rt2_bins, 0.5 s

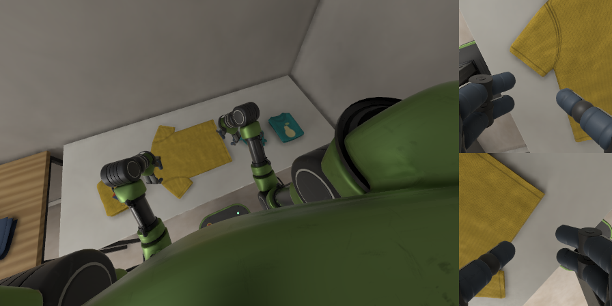R 446 -169 274, 0 0 -100, -76 -65 0, 36, tips 0 -27 146, 12 26 147, -12 26 147. L 404 182 274, 0 0 -100, 92 -40 0, 36, tips 0 27 145, 12 -26 147, -12 -26 147. Base. Camera 89 -24 926, 39 -17 -90, -39 -92 0

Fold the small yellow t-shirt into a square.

0 128 129 92 128 128 128 181 128 128 128 128 128 128 128 128 128 128 129 92 128 128 128 181 128 128 128 128 128 128 128 128 128 128 128 128
